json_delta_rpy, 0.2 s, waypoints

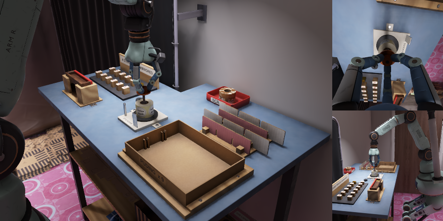R 423 173 115, 0 0 -100, -92 39 0, 18, tips 0 -18 145, 14 8 145, -15 8 145. Base. Camera -21 -557 481, 52 71 -47, 80 -60 -3

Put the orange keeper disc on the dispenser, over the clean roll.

{"arm": {"position": {"x": 0.0, "y": 0.0, "z": -3.0}, "grip": 0.02, "thumb": {"thumb_x": 0.0, "thumb_y": 10.2, "thumb_z": -5.1}, "index": {"index_x": -14.3, "index_y": -8.4, "index_z": -8.3}, "middle": {"middle_x": 14.8, "middle_y": -8.2, "middle_z": -8.3}}, "base": {"forward": -0.1, "left": 0.0, "turn_left": 0.0}}
